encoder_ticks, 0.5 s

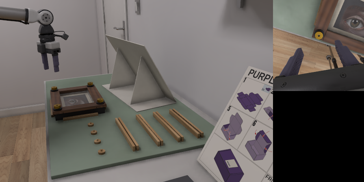R joints -99 103 96 112 80 80 158, 572 319 161, 0 1 -100, 19 -98 0, 70. Torso joints 685. Base. Camera 97 -893 456, 59 74 -32, 77 -63 -4
917,3221,3139,3325,2961,2956,3844,70,685,0,0,2048

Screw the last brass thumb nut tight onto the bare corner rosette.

907,3261,3076,3311,2899,3002,3860,70,685,0,0,2048
